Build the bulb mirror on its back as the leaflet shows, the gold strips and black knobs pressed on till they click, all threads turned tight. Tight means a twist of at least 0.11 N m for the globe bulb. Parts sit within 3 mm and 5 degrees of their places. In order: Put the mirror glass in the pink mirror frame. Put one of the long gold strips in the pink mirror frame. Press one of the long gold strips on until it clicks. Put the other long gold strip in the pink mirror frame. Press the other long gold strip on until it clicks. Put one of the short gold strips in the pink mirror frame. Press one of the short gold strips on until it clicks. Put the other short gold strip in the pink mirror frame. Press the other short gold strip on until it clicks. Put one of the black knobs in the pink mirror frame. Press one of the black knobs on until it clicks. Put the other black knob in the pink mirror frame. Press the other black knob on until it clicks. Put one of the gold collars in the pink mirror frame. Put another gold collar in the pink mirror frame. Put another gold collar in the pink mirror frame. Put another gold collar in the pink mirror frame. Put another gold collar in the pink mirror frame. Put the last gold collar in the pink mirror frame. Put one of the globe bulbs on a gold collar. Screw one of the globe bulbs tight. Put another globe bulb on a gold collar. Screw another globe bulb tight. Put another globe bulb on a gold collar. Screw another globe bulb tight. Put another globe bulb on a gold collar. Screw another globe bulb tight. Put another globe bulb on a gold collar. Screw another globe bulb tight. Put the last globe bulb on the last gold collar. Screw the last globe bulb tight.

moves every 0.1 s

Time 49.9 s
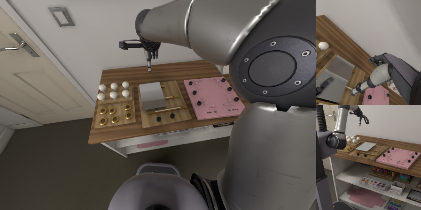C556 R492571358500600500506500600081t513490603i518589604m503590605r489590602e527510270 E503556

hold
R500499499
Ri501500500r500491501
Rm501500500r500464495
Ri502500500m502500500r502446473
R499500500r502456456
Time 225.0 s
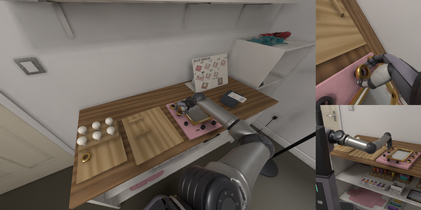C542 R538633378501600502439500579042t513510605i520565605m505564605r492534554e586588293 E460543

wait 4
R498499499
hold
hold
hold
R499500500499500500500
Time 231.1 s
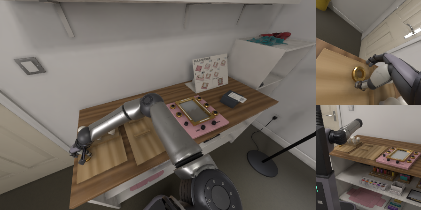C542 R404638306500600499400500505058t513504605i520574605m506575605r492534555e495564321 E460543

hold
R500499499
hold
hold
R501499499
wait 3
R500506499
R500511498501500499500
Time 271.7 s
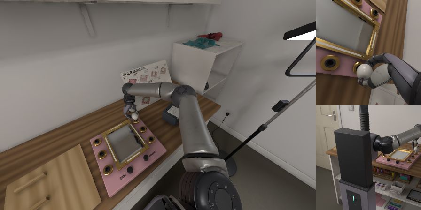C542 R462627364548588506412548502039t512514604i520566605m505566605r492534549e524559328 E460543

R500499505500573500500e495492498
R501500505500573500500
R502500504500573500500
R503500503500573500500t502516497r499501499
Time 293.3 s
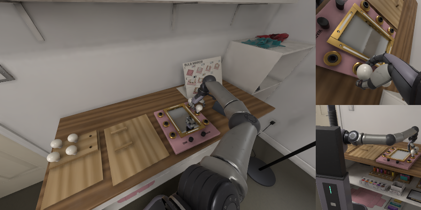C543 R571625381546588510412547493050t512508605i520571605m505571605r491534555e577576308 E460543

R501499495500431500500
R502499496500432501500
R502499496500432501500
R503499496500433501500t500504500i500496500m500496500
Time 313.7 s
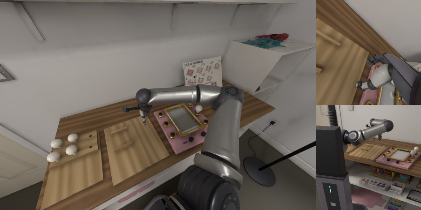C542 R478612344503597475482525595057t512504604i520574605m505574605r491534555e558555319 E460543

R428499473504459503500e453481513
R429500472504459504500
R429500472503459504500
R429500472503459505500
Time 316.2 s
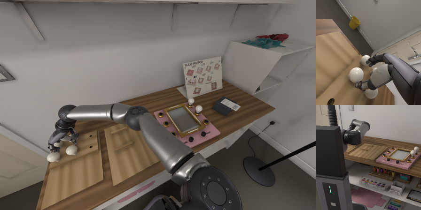C542 R389622310499600500411499454057t512504604i520574605m505574605r491534555e482572313 E460543

R501509500
R501518499500500499500
R501524499
R501524499t500505500i500496500m500496500e498515498
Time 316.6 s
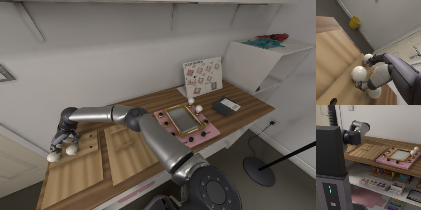C542 R389626311500600500411500454057t512504604i520574605m505574605r491534555e482574313 E460543

R501517499t500513500i500488500m500488500e500512500
R501510499t500513500e500508500
Rt500502500i500499500m500499500e499503500
Rt501506499i500499499m500499499r500500499
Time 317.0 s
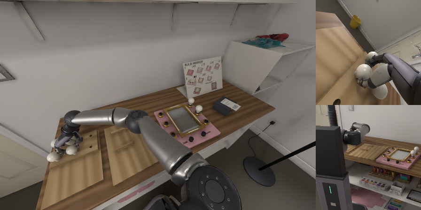C542 R389630311500600500411500454041t512512604i520566606m505566605r491534555e481577313 E460543

Rt501513498i499496499m500496499r500500497
Rt501516497i499492499m500493498
Rt501514498m500493499
Rt501515497i499491499m500491498r500500498
R500496499r500500498
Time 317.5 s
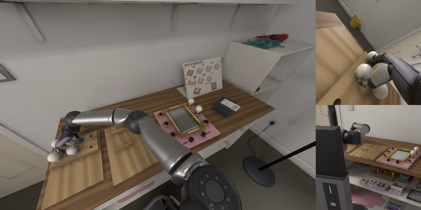C542 R390631311500600500411500454039t512514604i520566605m505566605r491534552e481578313 E460543

R500493499r500500498
R500487499
R500483499r500501498
R500481499
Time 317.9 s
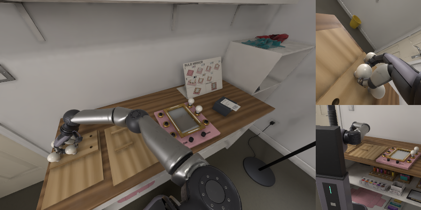C542 R390628311500600500411500454039t513514604i520566605m505566605r491534550e482576313 E460543

R500482499
R501487499r500501498
R501491499
hold
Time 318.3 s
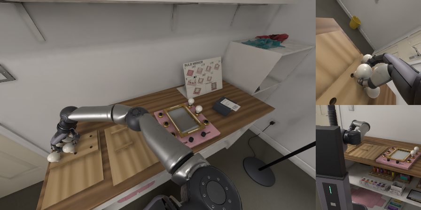C542 R390624311500600500411500454039t513514604i520566605m505566605r491535548e482574313 E460543

hold
R500498499
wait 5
R501500499
hold
hold
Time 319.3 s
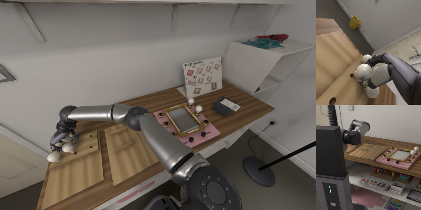C542 R390623311500600500411500454039t513514604i520566605m505566605r491535547e482573313 E460543

R501499499
hold
hold
R515498503500501500500
R532497507500502500500e533495524
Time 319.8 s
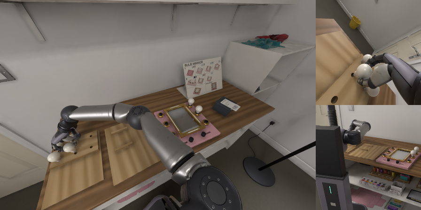C542 R392623311500600500411500455039t513514604i520566605m505566605r491535547e484573314 E460543

R550497513500503500500e553494533
R562497515500503500500
R568497517500503500500t500516497r500501500
R571497517500503500500
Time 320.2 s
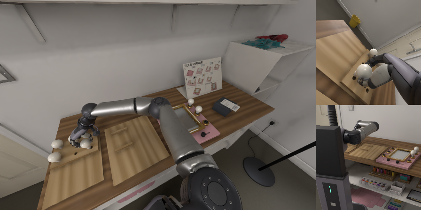C543 R411623316500600500409500458039t512514604i520566605m505566605r491536547e502571325 E460543

R572498517500503499500e572494516
R571497517500503499500e572498510
R572498516500503499500
R571497517500504499500
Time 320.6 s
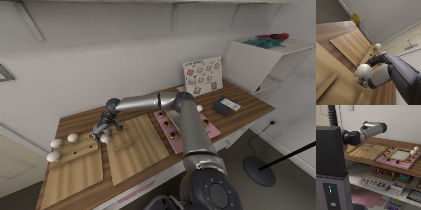C543 R434621322500600500408500462039t512514604i520566605m505566605r491536547e525568329 E460543

R571498517500504499500
R571498517500504499500
R571497517
R571498517500503500500
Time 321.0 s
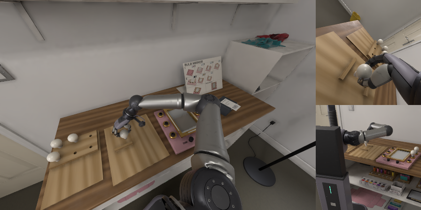C543 R458621328500600500406500465039t512514604i520566605m505566605r491536547e548569326 E460543

R571498517500503500500
R571498518500504500500
R571498517499504499500
R570498518
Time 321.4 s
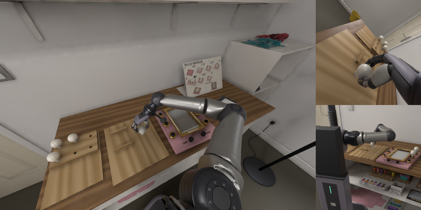C542 R481620335500600500405500470039t512514604i520566605m505566605r491536547e568572316 E460543

R570498518500503499500
R570498518500503499500
R571497518500504499500e533509464
R571498518500504499500
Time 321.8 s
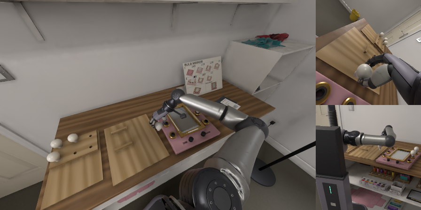C542 R504620341500600500404500473039t512514604i520566605m505566605r491536547e580577304 E460543

R571498518500504499500
R571498518500503499500
R570497518500503500500
R570498518500504500500
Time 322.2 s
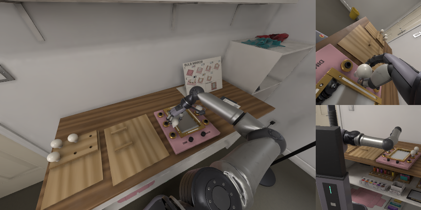C542 R527619347500600500403500477039t512514604i520566605m505566605r491536547e587579293 E460543

R570497518500504500500
R570498518500504499500
R570498518500503499500
R570498518500503499500
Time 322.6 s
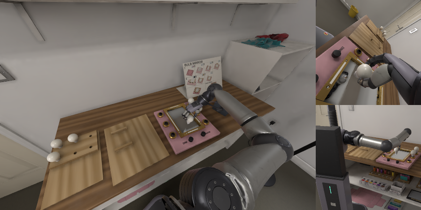C542 R551619353500600500402500481039t512514604i520566605m505566605r491536547e589580289 E460543

R570498518500503499500
R568498518500504499500
R562499516
R553500514500503499500t502516497
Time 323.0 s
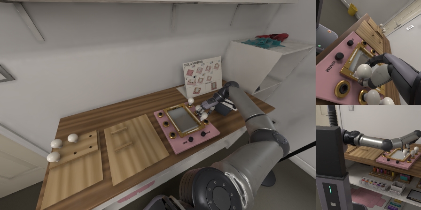C542 R573618358500600500401500485039t512514604i520566605m505566605r491536547e588579291 E460543

R537504510
R523507506
R511508503
R504506501
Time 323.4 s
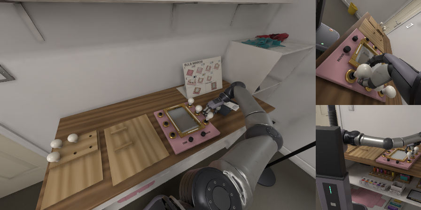C543 R581621360500600500401500486039t512514604i520566605m505566605r491536547e586578295 E460543

R500504500
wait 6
R498499500
hold
hold
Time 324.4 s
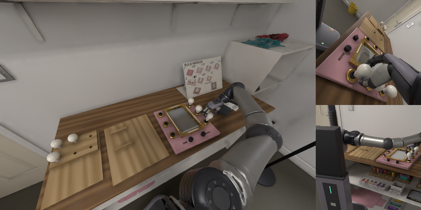C542 R581622361501600500401501486039t512514604i520566605m505566605r491536547e586578296 E460543

R497500500
R497501500
R498503500
R498504500
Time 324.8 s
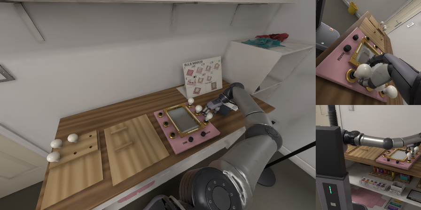C542 R580622361501600500401501486039t512514604i520566605m505566605r491536547e586578296 E460543

R499506499
R499506499500504501500
R499505499500522500500
R499503499500544500500
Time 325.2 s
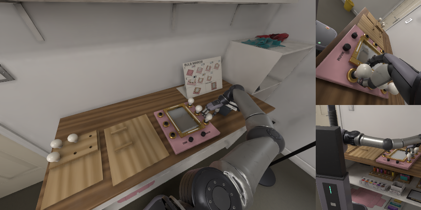C543 R580624361501600500400501498039t513514604i520565605m505565604r491536547e587579294 E460543

R499501499500560500500
R499501499500567500500
R499501499500570500500
R498501499501570500500
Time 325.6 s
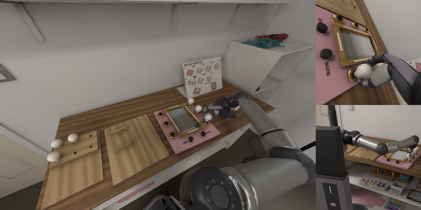C542 R580625361501600498425502566039t512514604i520565605m505565604r491536547e594581277 E460543

R498500499501567500500
R498500499501563501500e505472470
R498500499501560501500e502476483
R497501499501559500500
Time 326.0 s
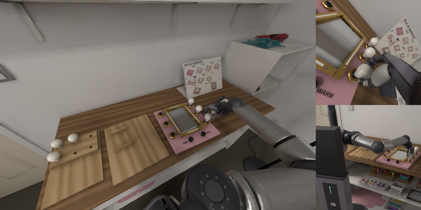C542 R580625360500600498486502599039t512514604i520566605m505566604r491536547e596573266 E460543

R497501500501560500500e499489506
R497501500501564499500
R498500500501567499500
R498500500501570498500
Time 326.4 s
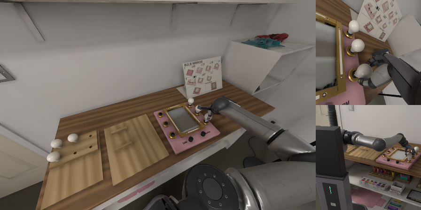C542 R580625361499600498553502584039t511515604i520566605m505566604r491536547e595570270 E460543

R498500501501571498500
R498501501501571498500
R498500500501569498500
R498500500500561498500
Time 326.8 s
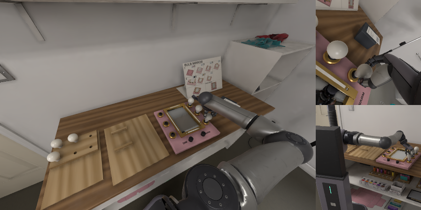C542 R580625361499600500597501523039t511515604i520566605m505566604r491536547e591572285 E460543

R498500500500549499500
R498500500499531499500
hold
hold
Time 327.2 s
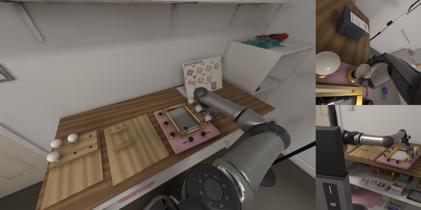C542 R580625361500600499599500488039t512515604i520566605m505566604r491536547e587573294 E460543

hold
hold
R498500500500501500500t503514497i499492499m500492499
R498500500500502500500t501506499i500496500m500497500
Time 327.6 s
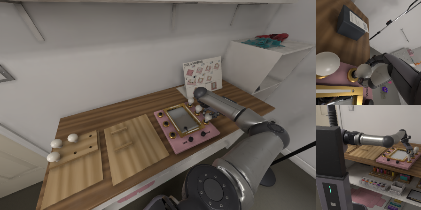C542 R580625361500600499599500487039t512515604i520566605m505566605r491536547e586574295 E460543

Rt500499500i500501500m500501500
R498500500500499500500t500498500i500502500m500501500
R499500500500481503500t500497500i500503500m500502500
R500500500499460506500t500496500i500503500m500503500
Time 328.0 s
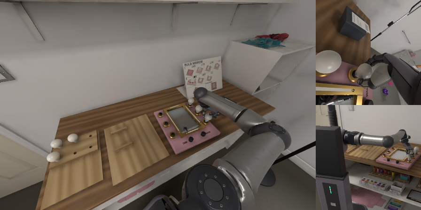C543 R580625361498600499600502496044t512512604i520570605m505569605r491536547e587573294 E460543

R501499499497444508500
R501499499496436508500i499500500
R500499500495434508500t500498500m500499500r500499503
R500499501494433507500m500499500r500499504
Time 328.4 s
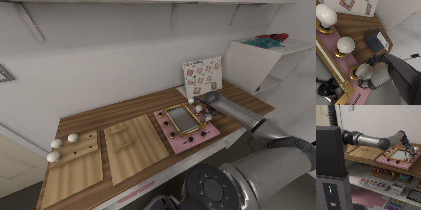C542 R580625361492599490578513561048t512509604i519570605m505571605r491536549e593573281 E460543

R499498502493433505500t501498500r500499504
R499498502492433504500i501500500r500499504
R498498502492433502500m501500500r500499504
R498499502491432500500
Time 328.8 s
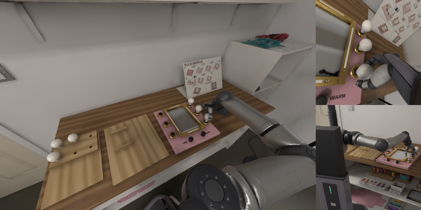C542 R580625361500597476515523596050t513508604i520570605m505570605r492534554e594573275 E460543

R497499502492432499500r500499502
R496499501492432497500
R496499500493432495500
R496500499493432494500
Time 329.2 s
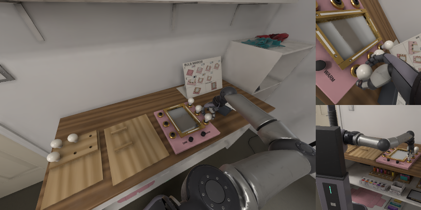C542 R580625361523594476447533578050t513508604i520570605m506570605r492534555e593574280 E460543

R496500498495432493500
R496500497496432492500
R496499496498432491500
R497499496499433491500
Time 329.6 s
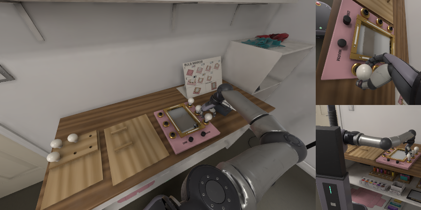C542 R579625361542591497411542520050t513508604i520570605m506570605r492534555e591574286 E460543

R498499495501433493500
R500500495501433495500
R501500496501432497500
R502500496501432499500
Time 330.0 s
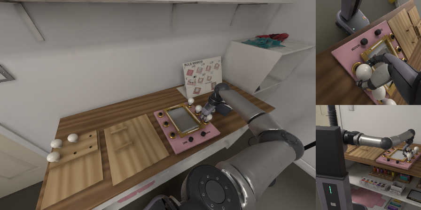C542 R580625360537588530424547455050t513508604i520570605m506570605r492534555e590574288 E460543

R503499497500432500500
R503499497500434500500t500505500i500495500m500496500
R503499498500441500500t500506500m500495500
R502499499500452501500i500495500
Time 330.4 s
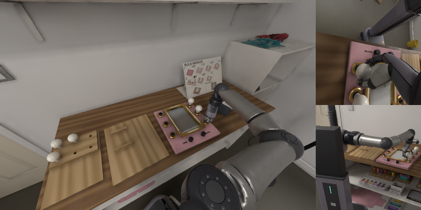C542 R580625360508588546472547416042t513512604i520567605m506567605r492534555e590574288 E460543

R501499500500469500500t500505500i500498500m500495500
R500499500500489500500t500502500m500499500
R497500500500518500500t500507499i499496499m500497499r500500499
R496500501500545500500t500513498i499493499m500494498r500500497
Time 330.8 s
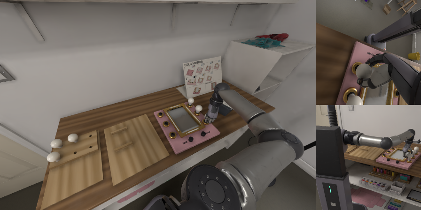C542 R580625360505588547477547414040t513513604i520566605m506566605r492534555e590574288 E460543

R494500502500563500500t501514498i499492499m499493498
R494500502500571499500t501515498i499491499m499492499
R494500503500573500500r500500498
R495500504500574500500r500500498
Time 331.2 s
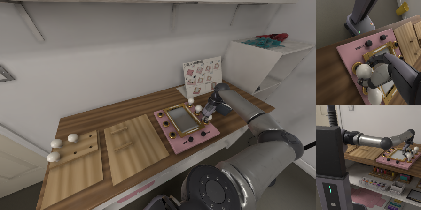C542 R580625360537588530424547455039t512513604i520565605m505565605r492534552e590574288 E460543

R496500505500574500500i499492499r500500498
R497500505500574500500
R498500505500574500500t502516497r500501498
R500500505500574500500
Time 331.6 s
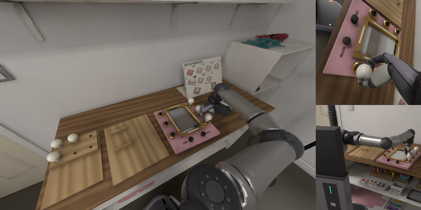C542 R579625361547588493416548525039t512513604i520565605m505564605r492534549e590574288 E460543

R501500505500575500500
R501500504500575500500r500501498
R502500503500575499500
R503500503500574499500
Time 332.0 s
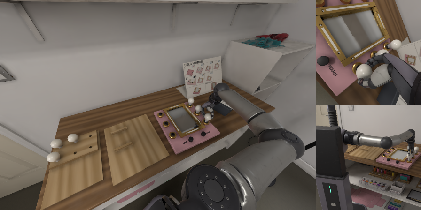C542 R580625361527587460463548579039t511513604i520565605m505565605r491535547e590573288 E460543

R504500502501574499500
R504499500501574499500
R504499499501574499500
R504500498500574500500
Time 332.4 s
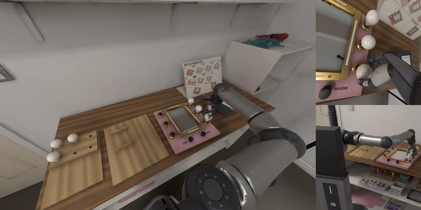C542 R580625361489588453534547581039t511513604i520565605m505565605r491535547e590572288 E460543

R503500497500575500500
R502500496500575500500
R501500495500575499500
R500500495499574499500t504515498r500501500
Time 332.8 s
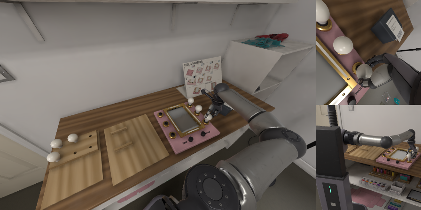C542 R581625361458588477583547529039t511514604i520565605m505565605r491535547e590572288 E460543

R499500494499574500500
R498500494499574500500
R497500494500574500500
R496500495499573499500t502511498i499494499m500495498
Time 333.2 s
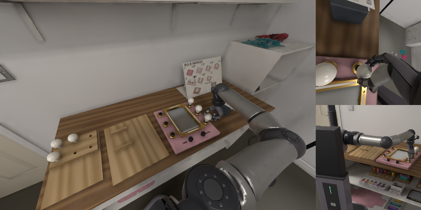C542 R581625361455588515578547459039t512514604i520565605m505565605r491536547e590572288 E460543

R495500496499565500500t501504500i500498500m500498500
R495500497499554500500t500499500i500501500m500501500
R496500498500535500500t500498500i500502500m500502500
R497500499500519500500t500497500i500503500m500503500
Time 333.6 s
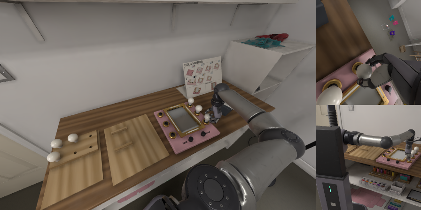C542 R580625360470588537544547423043t512512604i520568605m505567605r491536547e590573288 E460543

Rt500496500i500504500m500504500
Rm500503500
Rt500497500i500501500r500499503
Rr500499504
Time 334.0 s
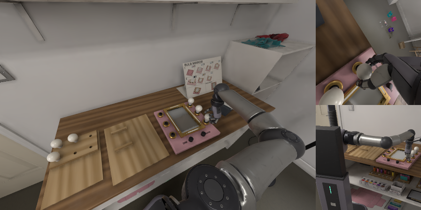C542 R580626360472588538541547421050t512508604i520571605m505571605r492536549e590573288 E460543

R500499500500487500500r500499504
R501499502500465500500t501500500r500499504
R502499503500444500500r500499504
R501499504500432500500m501500500r500499504
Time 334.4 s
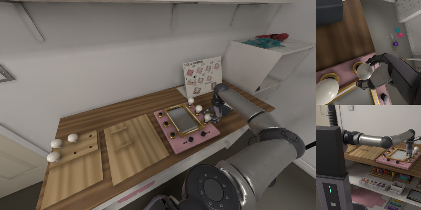C542 R580625361459588524568547443050t513508604i520571605m505571605r492534554e590573288 E460543

R501499505500428500500
R500499505500426500500
R499499505500425500500
R497499504500425500500
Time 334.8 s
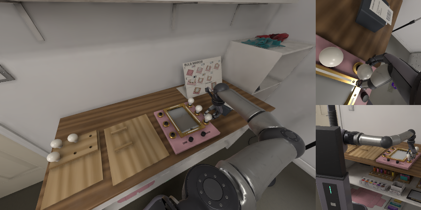C542 R580625361454588486587547511050t513508604i520571605m506571605r492534556e590572289 E460543

R496499504500425500500
R496499503500425500500
R495499502500425500500
R494499501500425500500
